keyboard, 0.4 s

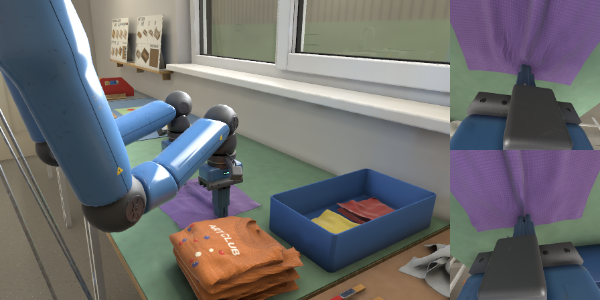R -9 416 778, 0 100 0, 84 0 54, 2. L -127 415 965, 0 100 0, -85 0 -53, 0. Base. Camera 1209, 0 32 95, 100 0 0

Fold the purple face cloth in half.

R> x2 L> r7 l1 z15
